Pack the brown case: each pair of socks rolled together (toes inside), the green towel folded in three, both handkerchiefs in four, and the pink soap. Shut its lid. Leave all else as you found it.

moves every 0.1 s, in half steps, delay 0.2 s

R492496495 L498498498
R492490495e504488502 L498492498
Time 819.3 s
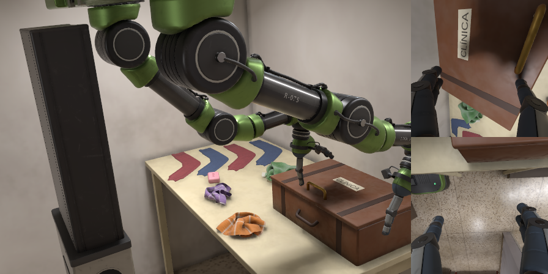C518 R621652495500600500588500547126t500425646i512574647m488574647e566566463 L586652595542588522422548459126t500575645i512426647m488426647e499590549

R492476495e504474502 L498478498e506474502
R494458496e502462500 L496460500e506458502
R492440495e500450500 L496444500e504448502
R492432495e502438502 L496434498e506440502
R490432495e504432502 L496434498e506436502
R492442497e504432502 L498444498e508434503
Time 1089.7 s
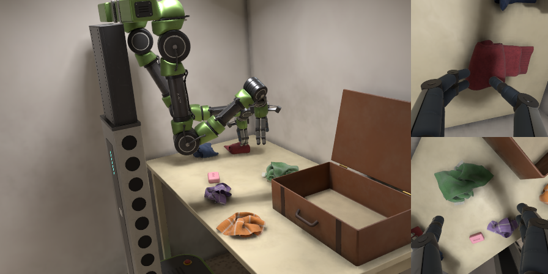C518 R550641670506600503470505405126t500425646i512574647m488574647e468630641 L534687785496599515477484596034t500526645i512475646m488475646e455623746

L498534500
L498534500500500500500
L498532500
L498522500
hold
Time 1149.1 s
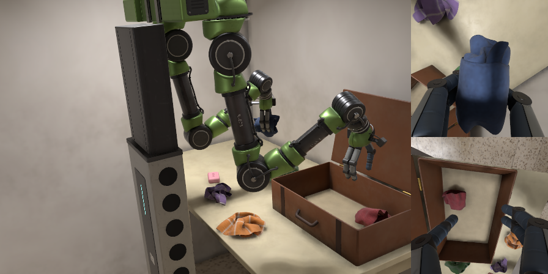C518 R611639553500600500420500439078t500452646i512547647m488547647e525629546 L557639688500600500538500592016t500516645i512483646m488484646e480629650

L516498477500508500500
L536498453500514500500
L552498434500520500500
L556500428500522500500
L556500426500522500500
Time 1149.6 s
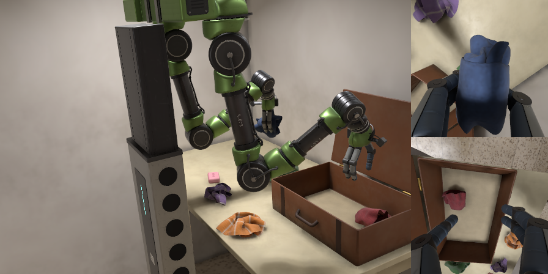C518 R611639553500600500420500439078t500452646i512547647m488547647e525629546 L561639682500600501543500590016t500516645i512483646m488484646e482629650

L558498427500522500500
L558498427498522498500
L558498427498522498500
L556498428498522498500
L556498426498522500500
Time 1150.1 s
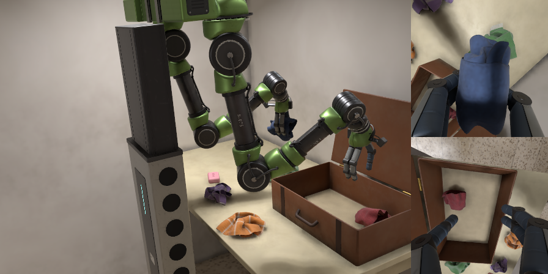C518 R612639553500600500420500439078t500452646i512547647m488547647e525629546 L574639667500600501557500582016t500516645i512483646m488484646e490627648

L556498426500524500500
L558498427500524500500
L558498429500524500500
L556500428498522500500
L552506428498522498500
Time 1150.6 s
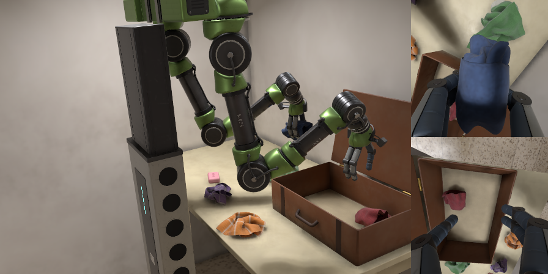C518 R612639553500600500420500439078t500452646i512547647m488547647e525629546 L586639653500600501569500572016t500516645i512483646m488484646e498624644

L548514428498520498500
L546520428500520498500
L544522427500520498500
L544522427500520500500i500504499
L544522429498520500500
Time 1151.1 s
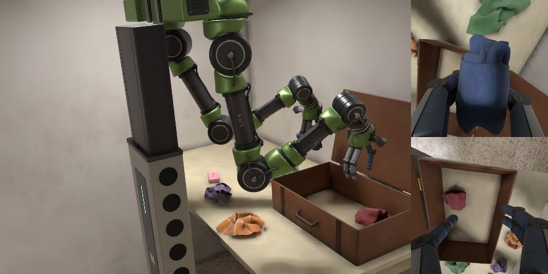C518 R612639553500600500420500439078t500452646i512547647m488547647e525629546 L597642638500600501579500561016t500516645i512483646m488484646e505621640

L544522429498520500500
L544522429498520498500m500505499
L542522429500520498500
L542522431500518498500
L528516450500514498500t500494498
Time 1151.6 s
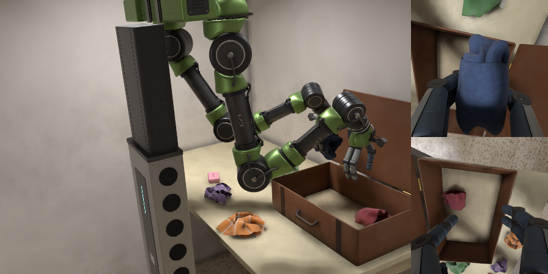C518 R612639553500600500420500439078t500452646i512547647m488547647e525629546 L606646625500600500586500551015t500516645i512483646m488484646e511618636

hold
Li500505499
hold
L498498502498500500500
Lm500505498
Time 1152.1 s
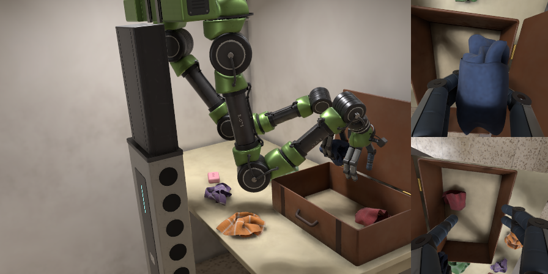C518 R612639553500600500420500439078t500452646i512547647m488547647e525629546 L611649617500600500590500544015t500516645i512483646m488484647e514616632

hold
hold
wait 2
L496496504
hold
hold
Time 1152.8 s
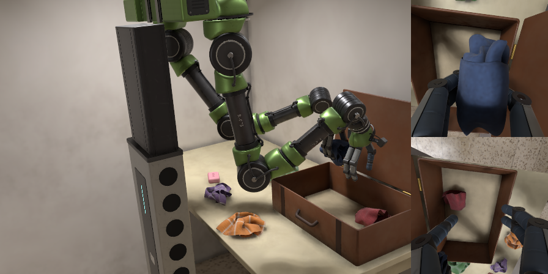C518 R612639552500600500420500439078t500452646i512547647m488547647e525629546 L611649617500600500590500544015t500516645i512483646m488485646e515616633

hold
hold
L505524492
L511550483500502500500
L518570477
L520578474
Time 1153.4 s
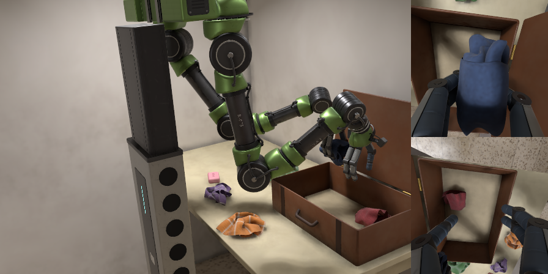C518 R612639553500600500420500439078t500452646i512547647m488547647e525629546 L611650617500600500590500544015t500516645i512483646m488485646e515615632

L520580474500502498500
L518580475
L511576483500502498500
L505572490
L500570498
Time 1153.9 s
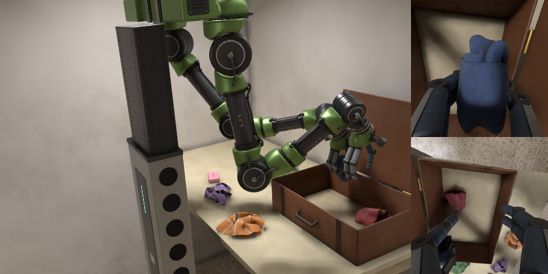C518 R612639552500600500420500439078t500452646i512547647m488547647e525629546 L616667611500600500590500543015t500516645i512484646m488485646e518613630

L498570500
L498570502
L496566500
L492556497
L486544495
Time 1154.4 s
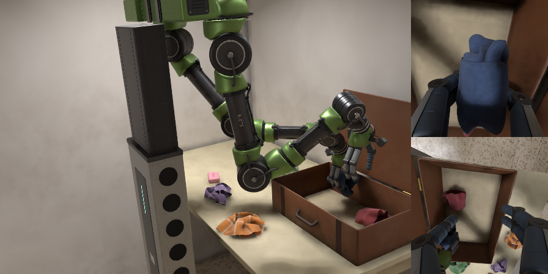C518 R612639553500600500420500439078t500452646i512547647m488547647e525629546 L616682611500600500590500543015t500516645i512484646m488485646e519612629

L482538495
L482534495
L490528499
L500522502
L508516505
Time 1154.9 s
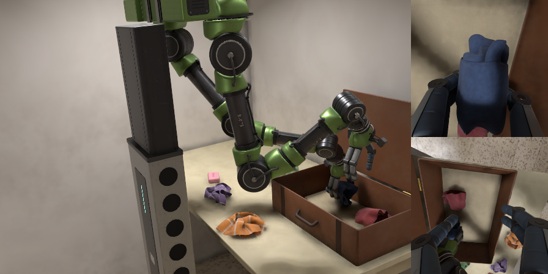C518 R612639553500600500420500439078t500452646i512547647m488547647e525629546 L614691610500600500590500543015t500516645i512484646m488485646e519612629

L509514507
L507510507
hold
hold
hold
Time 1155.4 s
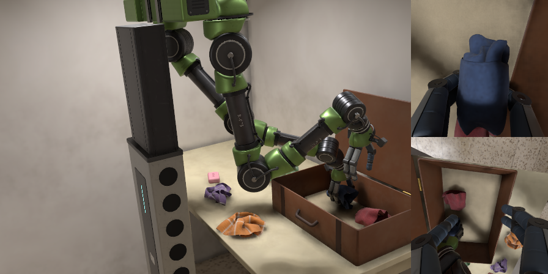C518 R612639553500600500420500439078t500452646i512547647m488547647e525629546 L616694610500600500590500543015t500516645i512484646m488485646e522609628

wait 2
Lt500495498i500504499m500504499
L496498500t500505500i500495500m500494500
Lt500521501i500480501m500479501
Lt500530500i500473500m500473500
Lt500527500i500475500m500475500
Lt500515499i500485499
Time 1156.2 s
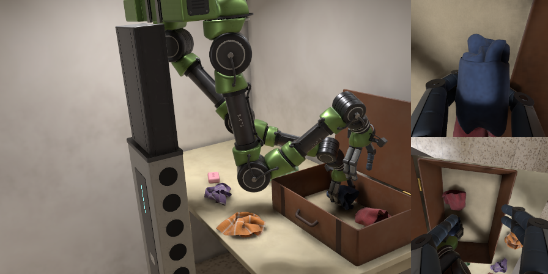C518 R612639553500600500420500439078t500452646i512547647m488547647e525629546 L616695610500600500590500543029t500523646i512477647m488478647e522610628

Lt500505499i500494499
Lt500501500
hold
hold
L496498500
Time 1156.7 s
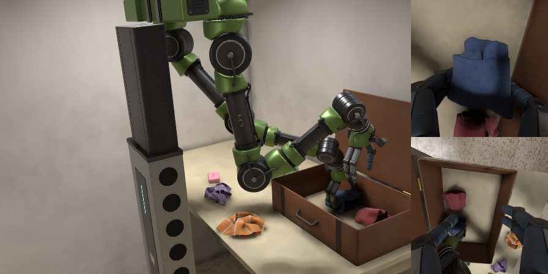C518 R612639553500600500420500439078t500452646i512547647m488547647e525629546 L616695610500600500590500543078t500549646i512453646m488453647e522610628

hold
L494498500
hold
L494500500
hold
L494500500
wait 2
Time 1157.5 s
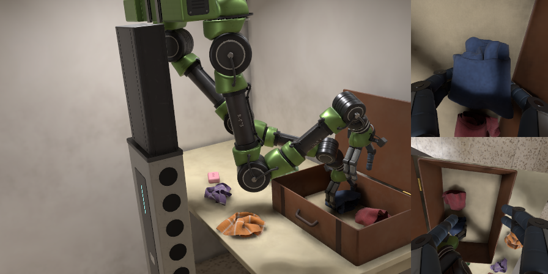C518 R612639553500600500420500439078t500452646i512547647m488547647e525629546 L615695610500600500590500543078t500549646i512453646m488453647e522610628

L496498500
L496498500
L494498500
hold
L494498500
hold
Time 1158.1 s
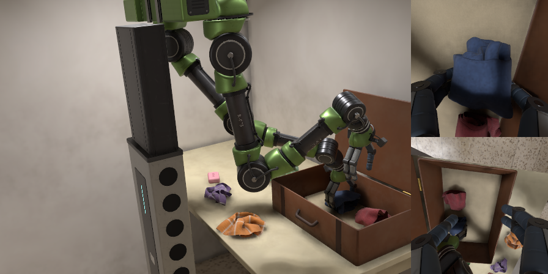C518 R612639553500600500420500439078t500452646i512547647m488547647e525629546 L615695610500600500590500543078t500549646i512453646m488453647e521611628

L496498500
L496498500
hold
L494498500
hold
L494500500
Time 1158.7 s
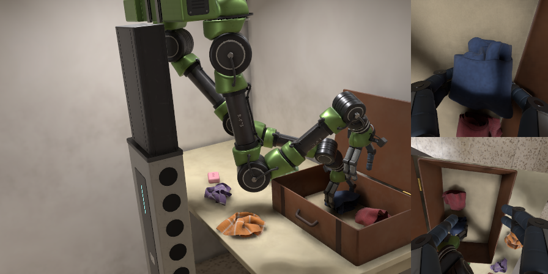C518 R612639553500600500420500439078t500452646i512547647m488547647e525629546 L614695609500600500590500543078t500549646i512453646m488453647e520611628

hold
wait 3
L498496500
L498486500
L498476500
L496468500
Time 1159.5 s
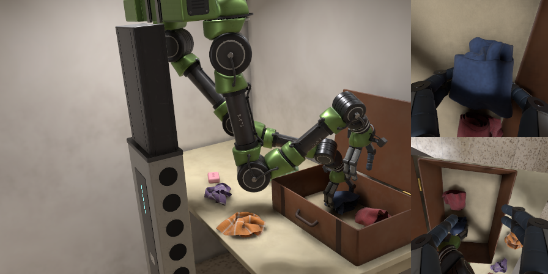C518 R612639553500600500420500439078t500452646i512547647m488547647e525629546 L614695609500600500590500543078t500549646i512453646m488453647e520611628

L494464501
L494462500
L496462500
L498462500
L496462502
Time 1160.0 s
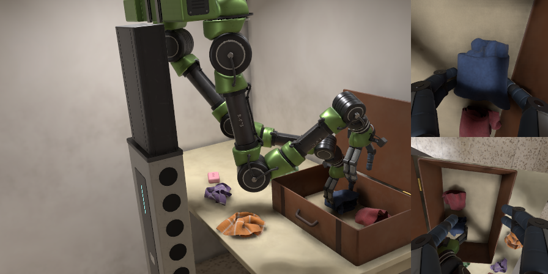C518 R612639553500600500420500439078t500452646i512547647m488547647e525629546 L613689609500600500590500543078t500549646i512453646m488453647e517613629

L494448501
L492432503
L490420505
L488416505
L488416505
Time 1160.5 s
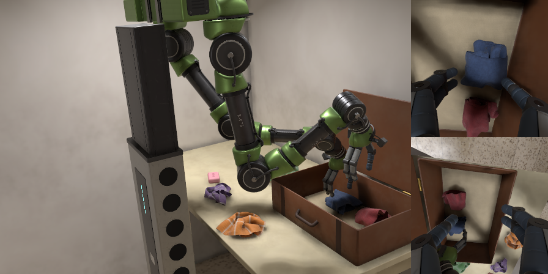C518 R612639553500600500420500439078t500452646i512547647m488547647e525629546 L613680609500600500590500543078t500549646i512453646m488453647e515615630

L490414505
L490414505
L485416509
L470428526500490502500
L452442546500480502500
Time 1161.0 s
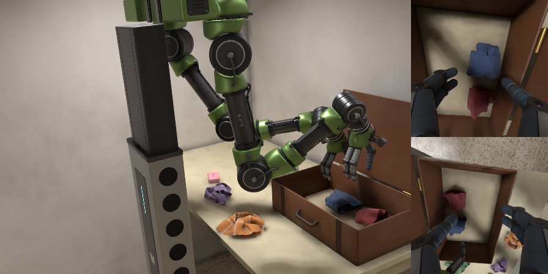C518 R612639553500600500420500439078t500452646i512547647m488547647e525629546 L611662610501600500590499543078t500549646i512453646m488453647e513616630

L438452565500472500500
L434456571500468500500
L432458573500466500500
L432458573500466502500
L432458573500466502500
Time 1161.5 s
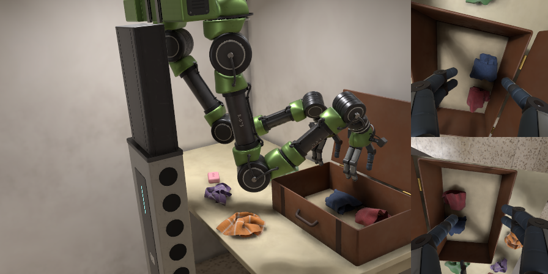C518 R612639553500600500420500439078t500452646i512547647m488547647e525629546 L603651619501600500584500554078t500549646i512453646m488453647e508620634

L432458573500468502500
L432460573502468500500
L432458573502468500500
L430460572502466500500
L434460569500468502500
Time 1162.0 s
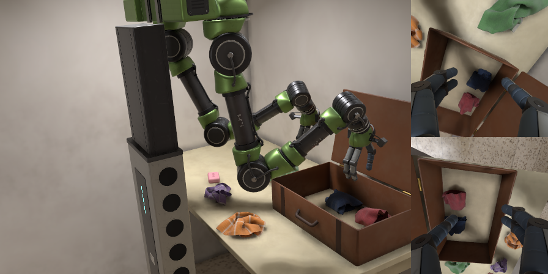C518 R612639552500600500420500439078t500452646i512547647m488547647e525629546 L588642635501600500568500574078t500549646i512453646m488453647e499624639

L452472550500478502500
hold
hold
hold
hold
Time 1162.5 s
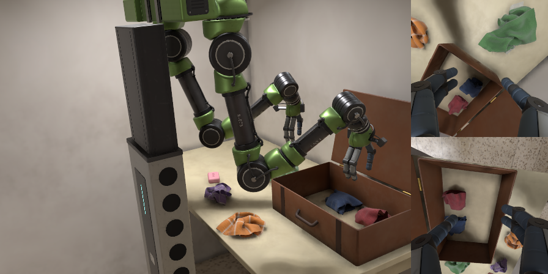C518 R611639553500600500420500439078t500452646i512547647m488547647e525629546 L578636645500600500554500584078t500549646i512453646m488453647e495625642

R496498524500488498500t500496500i500504500m500505500 L496502500499488494500t500504500i500495500m500496500
R494498548500474496500t500489500i500511500m500511500 L492508499497476488500t500510500i500489500m500489500
R495498566500464496500 L490512499495466484500t500510500
R494498572500460496500 L490514501496462482500
R494498574500460496500 L492514499494462481500
